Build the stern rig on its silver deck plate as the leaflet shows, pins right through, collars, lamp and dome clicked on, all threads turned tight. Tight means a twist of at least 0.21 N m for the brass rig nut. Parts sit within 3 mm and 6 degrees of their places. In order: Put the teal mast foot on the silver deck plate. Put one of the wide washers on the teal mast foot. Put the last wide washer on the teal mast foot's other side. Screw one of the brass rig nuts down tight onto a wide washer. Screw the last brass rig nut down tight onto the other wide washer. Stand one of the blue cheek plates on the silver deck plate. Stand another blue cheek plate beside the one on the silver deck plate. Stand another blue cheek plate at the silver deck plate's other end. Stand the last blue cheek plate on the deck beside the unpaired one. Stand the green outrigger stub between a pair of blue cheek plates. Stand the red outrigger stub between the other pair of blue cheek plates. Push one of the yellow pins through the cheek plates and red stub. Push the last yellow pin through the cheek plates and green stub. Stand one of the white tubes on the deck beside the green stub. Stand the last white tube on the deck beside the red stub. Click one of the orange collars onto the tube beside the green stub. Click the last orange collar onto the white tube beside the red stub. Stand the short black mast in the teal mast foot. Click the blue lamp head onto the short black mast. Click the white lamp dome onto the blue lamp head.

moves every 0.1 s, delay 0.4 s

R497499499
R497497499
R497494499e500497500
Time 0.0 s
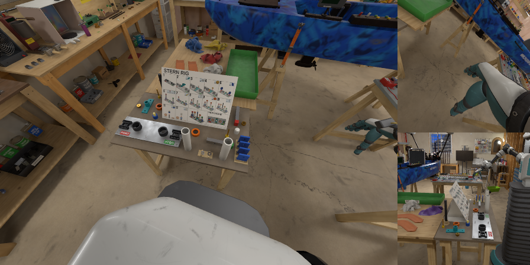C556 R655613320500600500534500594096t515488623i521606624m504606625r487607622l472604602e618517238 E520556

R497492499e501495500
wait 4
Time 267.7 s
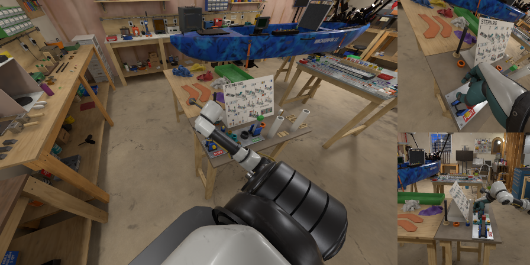C547 R510628386477597509546503589015t515526624i515568626m506543574r490540566l479539560e562614306 E459547

R498503509501493500500
R498501503
hold
hold
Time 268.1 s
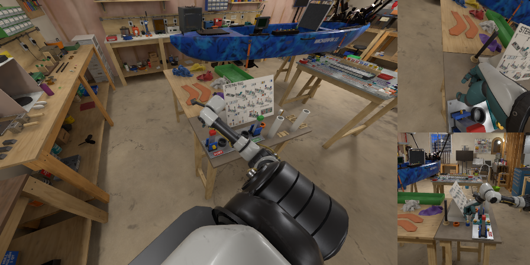C547 R507636397476597493514510598015t515526624i515568626m506543574r490540566l479539560e561609312 E459547

hold
hold
hold
hold
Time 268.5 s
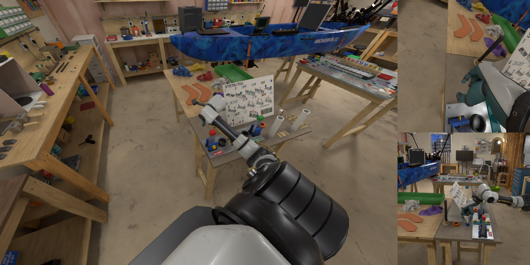C547 R507637400477597492508510599015t515526624i515568626m506543574r490540566l479539560e560609313 E459547

hold
R500498499 B500499499
B500495498
B500490496
B499485493
B499480490
R501499499 B498475488
B498470486
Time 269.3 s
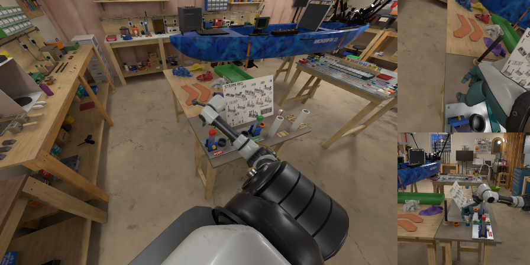C547 R507637400477597493508510599015t515526624i515568626m506543574r490540566l479539560e561609313 E459547

B498466483
B498463482
B497460480
B497456479
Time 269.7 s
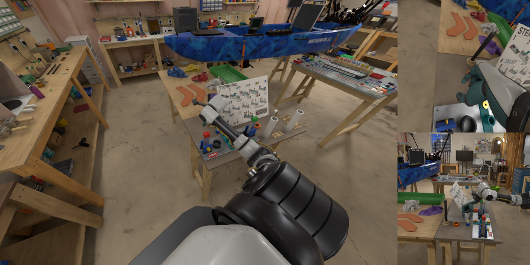C547 R508637400477597492508510599015t515526624i515568626m506543574r490540566l479539560e561609313 E459547

B497453477
B497452477
B497451476
B497451476
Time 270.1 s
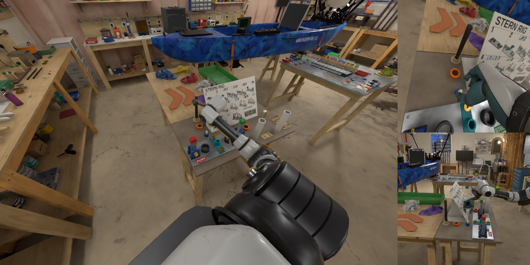C547 R507637400476597492508510599015t515526624i515568626m506543574r490540566l479539560e561609313 E459547

B496450476
B496449476
B497451476
B497452476
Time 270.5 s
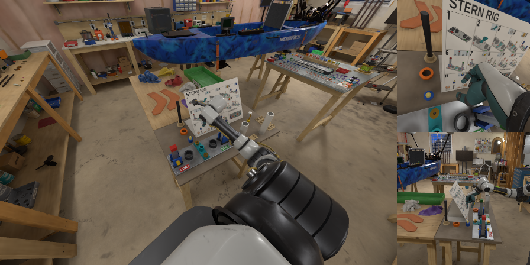C547 R507637399476597492508510599015t515526624i515568626m506543574r490540566l479539560e560609313 E459547

B497454478
B497456479
B497460481
B498464482
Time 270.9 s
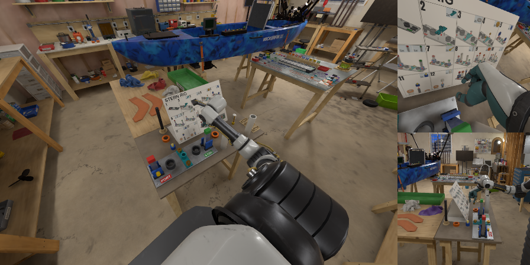C547 R507637399476597492508510599015t515526624i515568626m506543574r490540566l479539560e560609313 E459547

B498467484
B498471486
B498476489
B499481491
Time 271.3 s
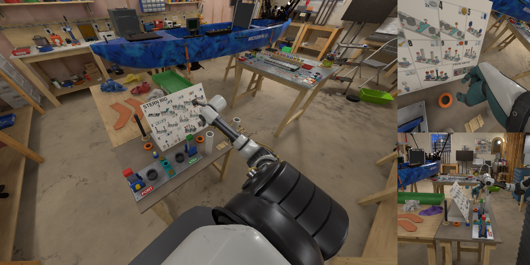C547 R507637399476597492508510599015t515526624i515568626m506543574r490540566l479539560e560609312 E459547

B500486493
B500491495
hold
hold
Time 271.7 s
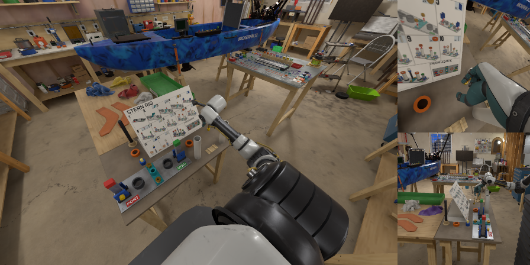C547 R507637399476597492508510599015t515526624i515568626m506543574r490540566l479539560e560609312 E459547

hold
R501499504501496500500t500502500i500496499
R503501512502492500500t500506499i500492498m500500498r500500499l500500498
R505503520503488501500t500501500i500497500m500501500r500500501l501500500
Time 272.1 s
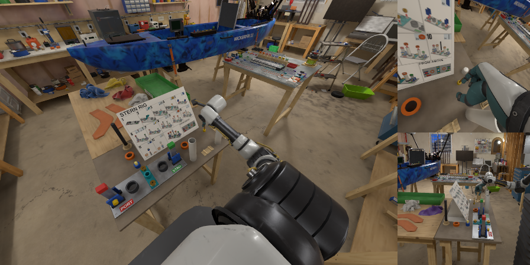C547 R507637399476597492508510599015t515526624i515568626m506543574r490540566l479539560e560609312 E459547

R506505525504487502500t500505499i500495499m500500499r500500499l500500499
R506506524505487502500t500501500i500501500m500500501r500500501l500500501
R504506519505489502500t500505499i500496499m500500499r500500499l500500499
R502506512504492502500t500499500i500500501m500500501r500500501l501500500
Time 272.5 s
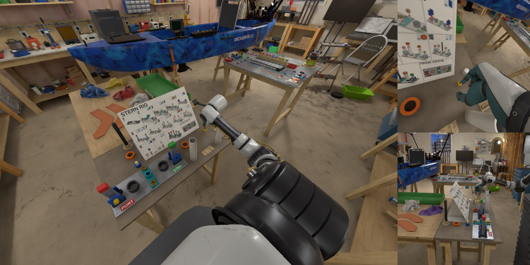C547 R508637402477597492503509600012t515528624i516565625m506543574r490540566l478539560e561608314 E459547

R501505506503495501500t500503499i500496499m500500499r500500499l501500499
R501503502t500497501i500503501m500500501r500500501l500500501
hold
Ri499504501
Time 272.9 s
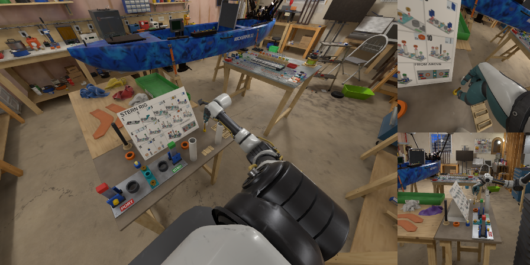C547 R510640411476597493485503599007t515531624i516562625m506543573r490540566l478539559e560605317 E459547

hold
hold
hold
hold
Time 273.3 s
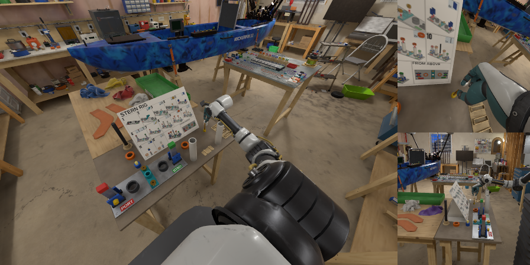C547 R510642413475597495480500598008t515530624i516563625m506543574r490540566l479539560e559605318 E459547

hold
hold
R500498499
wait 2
R500506499
R500515499501500501500
R500519499
R500517499
R499513499
R499511499
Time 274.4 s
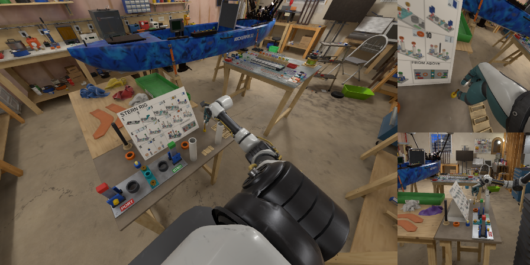C547 R510644413475597495481500598010t515529624i515564625m506544574r490540566l478539560e559605317 E459547

hold
R500501499
hold
Rt500505500i501495500
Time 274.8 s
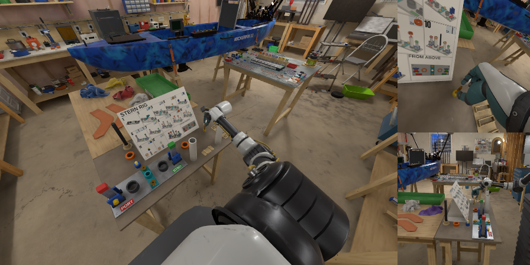C547 R510651413474596495481500598010t515529624i515564625m506544574r490540566l478539560e557608316 E459547

hold
Rt500505500i501495500
Rt500505500i501495500
Rt500504500i500495500
Rt500504500i500495500
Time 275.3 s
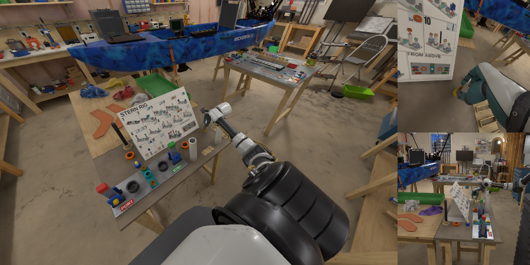C547 R510653413474596495481499598007t515531624i516562626m506543574r490540566l478539560e556609316 E459547

Rt500501500i500497500
Rt500505498i501495498m500500499r500500499l501500499
Rt501509497i502491496m500500497r500500497l501500497
hold
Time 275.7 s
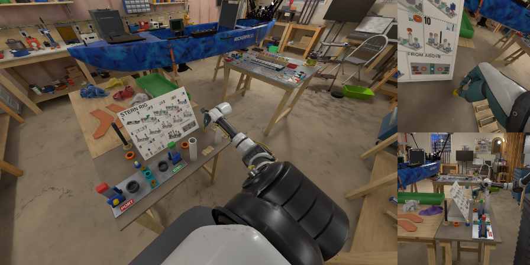C547 R510653413474596495481500598000t515536625i516556626m506543574r490540566l478539560e556609316 E459547

Rt500510497i501491497m500500497r500500497l501500497
Rt501510497m500500497r500500497l501500497
Rt501508498i501493498m500500497r500500497
Rt501505499i501495499m500500497r500500497l500500498
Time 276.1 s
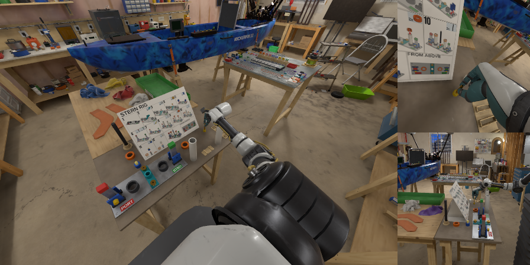C547 R510653413474596495481500598000t515537624i517555625m506544572r490540565l479539558e556609316 E459547

Rt501504499m500500497r500501498l500501499
R499497499m500500499
R499491498500499499500l500501500
R497484497501497497500
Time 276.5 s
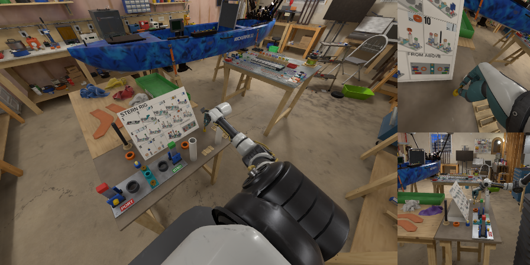C547 R510653413474596495481500598000t515537624i516555626m506544569r490540561l480539555e556609316 E459547

R494483495503493493500
R491487493505489489500
R486493490507485485500
R483496489509482482500
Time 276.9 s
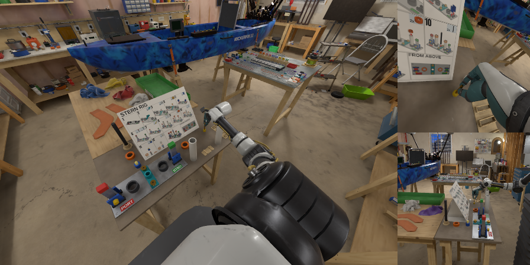C547 R510651413475597495480500598000t515537625i516555626m506544567r491541560l479540554e556608316 E459547

R481500488510480481500
R482502489509480482500
R485506490508483484500
R487507492507486486500
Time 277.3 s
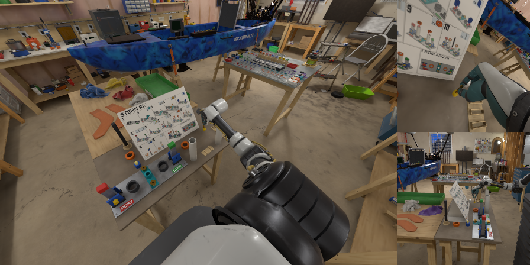C547 R507647411492600500463497593000t515537625i516555626m506544567r491541560l479540554e554610316 E459547

R491509494505490490500
R494510496503494494500
R495510495499497500500
R494508493496499504500
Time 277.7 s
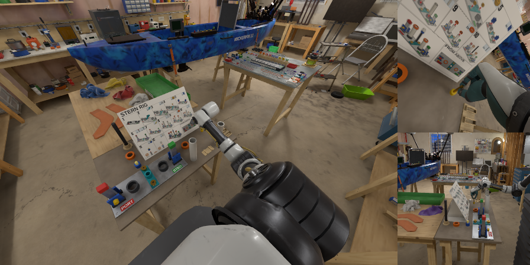C547 R501649407515598513440498580000t515537625i516555626m506544567r491541560l479540554e546615312 E459547

R492508491493500508500t500503499i500497499m500500501r499500501l500500501
R490510490492501510500t500504499i500497499
R490511491491500511500i500496499m500501500r500501500l500501500
R491513492490500511500t500505498i501495498m500500498r500501498l500501499
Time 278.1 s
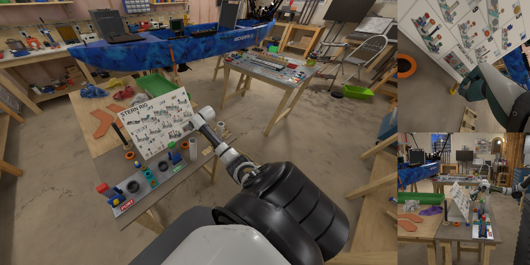C547 R499654406519597517434500575000t515539624i517552625m506544567r491541560l479540554e541618310 E459547

R493514493490500512500t500506498i501494497m500500497l500501498
R494515494491500511500t500507498i501493497m500500497r500501498
R496513495492500509500t500503499i500497499r500501498l500500498
R497509497494500507500t500502500i500498500l500500499
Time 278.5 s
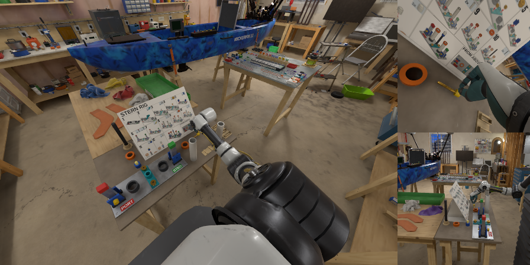C547 R495659402506600505434500575000t515540624i517552625m506544568r490541560l478541554e542618310 E459547

R499507497496500504500t501496500i500502500m500500502r500499501l501499501
Rt501487501i499510500m500498504r500498504l500500503
Rt501485501i499516500m500499507r500498507l500499504
Rt500487501m500500504r500499506
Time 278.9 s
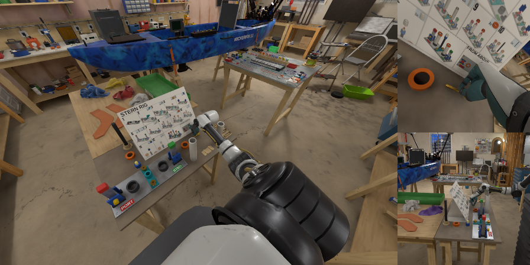C547 R492664401492599493434500575000t514542623i516553625m506544565r490542558l478541552e543616312 E459547

Ri499509500m500500503r500500504
Rm500500502r500500502l500500502
Rm500500502
Rm500500502r500500501
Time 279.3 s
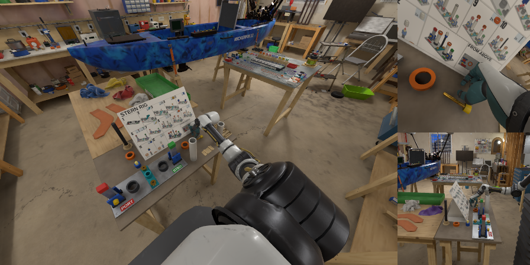C547 R492666400489599491434500575009t515529624i516564625m507543570r490540563l478540555e543616312 E459547

R500498499m500500502l501499502
R501496499
R502489501499500501500
R504482503498500503500
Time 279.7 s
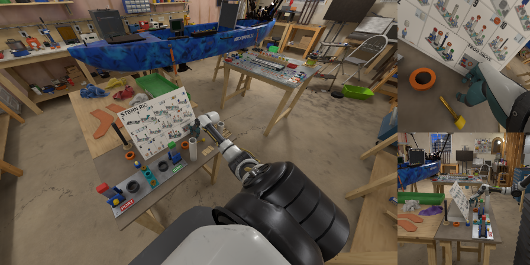C547 R492666400490599491434500575017t515524624i515570625m507543572r490540565l478540558e543616313 E459547

R507479506497500504500
R510481507496500505500
R512486509495500506500
R512492509495500506500
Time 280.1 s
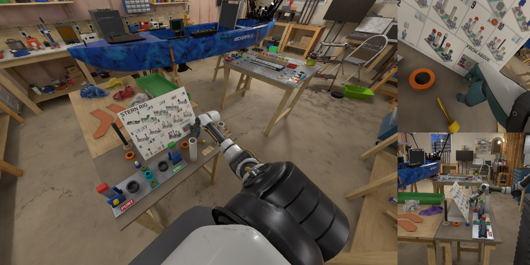C547 R492664400489599490434500575017t515524624i515570625m507543574r490540566l479539559e544615313 E459547

R512497510494500506500
R511501509495500506500
R510503508496500505500
R508504506496500505500
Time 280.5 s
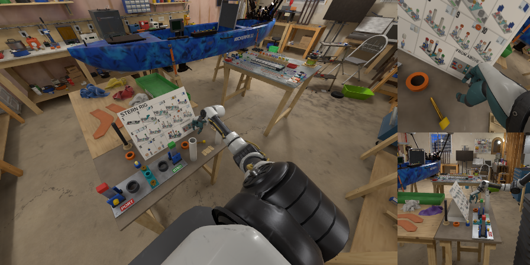C547 R496658404481597484434500575017t515524624i515570625m507543574r490540566l479539559e548610317 E459547

R506502504497500504500
R505501503498500503500
R503500500499500501500
hold
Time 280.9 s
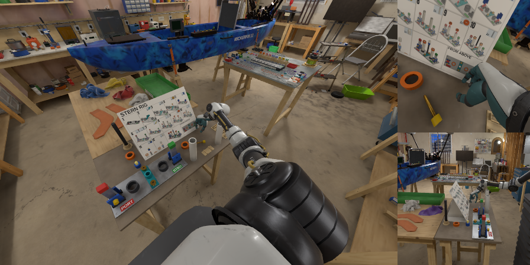C547 R500659407474594477434500575017t515524624i515570625m507543574r490540566l479539559e547605322 E459547

hold
R500498498
hold
hold
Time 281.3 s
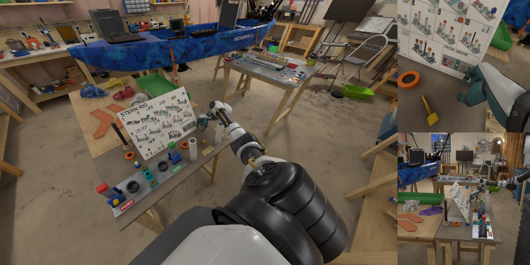C547 R502660409471592475434500575017t515524624i515570625m507543574r490540566l479539559e545602326 E459547

hold
R500488498
R500480498
R503477497502496499500
R506480494505492498500
R513484491508486497500
R518489488510483497500
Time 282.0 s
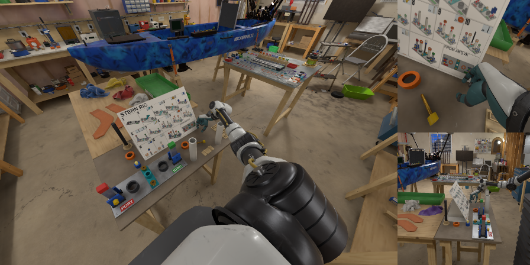C547 R502659409471592475434500575017t515524624i515570625m507543574r490540566l479539559e545602325 E459547

R520492488510482496500
R518494488509484496500
R514495490506488497500
R511495492504492498500
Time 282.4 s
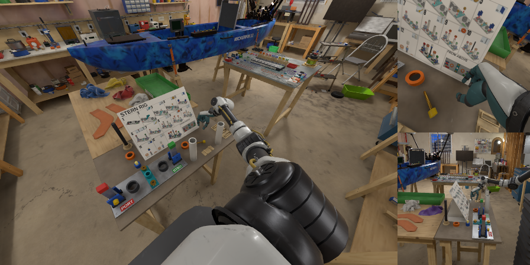C547 R505652407476594478427497568017t515524624i515570625m507543574r490540566l479539559e551601325 E459547

R505496495
hold
R499498498500500500500
hold
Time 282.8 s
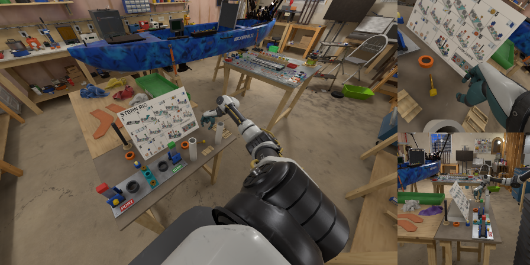C547 R512650404485598485413494550017t515524624i515570625m507543574r490540566l479539559e560599323 E459547

R500498499
B499499501
B498497503
B495496507
B492494511
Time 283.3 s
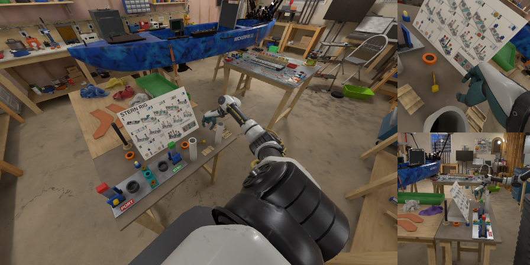C547 R514649403486598486412494547017t515524624i515570625m507543574r490540566l479539559e562598322 E459547

B489491514
B487489518
B484487522
B482485525
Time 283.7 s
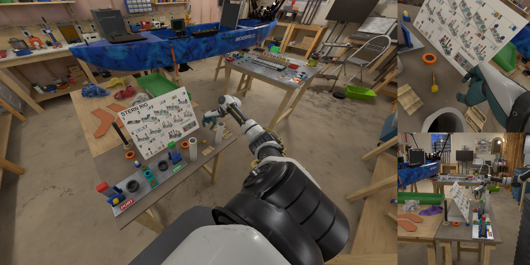C547 R514649403486598486412494547017t515524624i515570625m507543574r490540566l479539559e562598322 E459547

B480482528
B478480531
B475479535
B473478537
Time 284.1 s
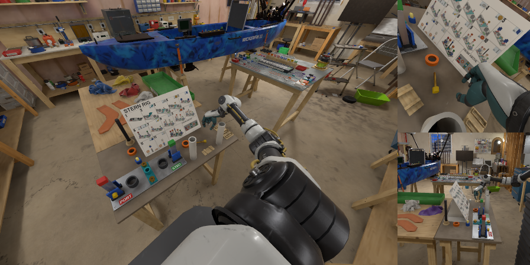C547 R514649403486598486412494547017t515524624i515570625m507543574r490540566l479539559e562598322 E459547

B472476539
B470473542
B469473544
B467471547
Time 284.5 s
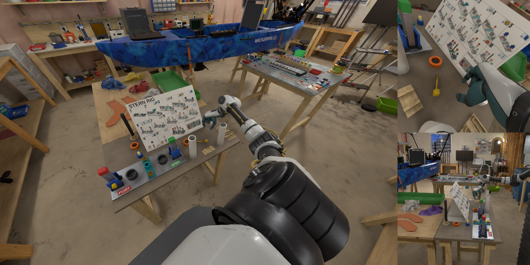C547 R514649403486598486412494547017t515524624i515570625m507543574r490540566l479539559e561598322 E459547

B467470548
B466469549
B465469549
B464468550
